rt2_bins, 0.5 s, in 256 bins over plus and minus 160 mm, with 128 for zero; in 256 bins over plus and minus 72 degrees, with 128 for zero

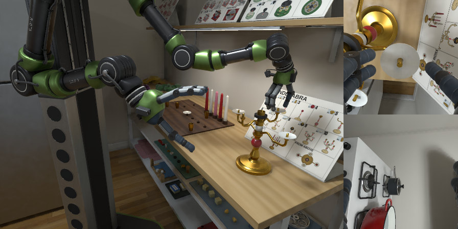R 437 -286 342, 97 -18 -14, 14 -2 99, 126, tips 0 -75 146, 12 74 147, -12 74 147. L 712 152 261, -2 0 -100, 76 65 -1, 64, tips 0 41 145, 12 -40 147, -12 -40 146. Base. Camera 504 -754 535, -23 90 -36, 97 25 0

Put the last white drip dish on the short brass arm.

0 128 128 128 128 128 128 0 128 128 128 128 128 128 128 128 128 79 176 131 128 128 138 125 128 128 128 128 128 128 128 128 128 128 128 128
